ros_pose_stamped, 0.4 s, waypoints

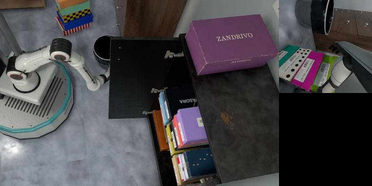R 634 308 282, 84 24 -50, -28 96 0, 136, tips 21 -43 159, 30 174 158, 6 175 159, -18 175 154, -41 170 127. Base. Camera 790 -561 1983, -1 42 -91, 95 27 12
pose: {position: {x: 0.6344, y: 0.3079, z: 0.2822}, orientation: {x: -0.121, y: 0.856, z: 0.068, w: 0.497}}
gripper: {position: 0.1363}
thumb: {thumb_x: 0.0213, thumb_y: -0.0428, thumb_z: 0.1589}
index: {index_x: 0.0296, index_y: 0.1742, index_z: 0.1579}
middle: {middle_x: 0.0057, middle_y: 0.1753, middle_z: 0.1588}
ring: {ring_x: -0.0177, ring_y: 0.1753, ring_z: 0.1544}
little: {little_x: -0.0414, little_y: 0.1702, little_z: 0.1271}
base: {forward: 0.0000, left: 0.0000, turn_left: 0.000}

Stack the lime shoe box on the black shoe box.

pose: {position: {x: 0.6621, y: 0.3157, z: 0.2819}, orientation: {x: -0.126, y: 0.854, z: 0.070, w: 0.499}}
gripper: {position: 0.1349}
thumb: {thumb_x: 0.0212, thumb_y: -0.0428, thumb_z: 0.1589}
index: {index_x: 0.0296, index_y: 0.1736, index_z: 0.1585}
middle: {middle_x: 0.0057, middle_y: 0.1747, middle_z: 0.1594}
ring: {ring_x: -0.0177, ring_y: 0.1748, ring_z: 0.1545}
little: {little_x: -0.0416, little_y: 0.1710, little_z: 0.1267}
base: {forward: 0.0002, left: -0.0002, turn_left: 0.000}
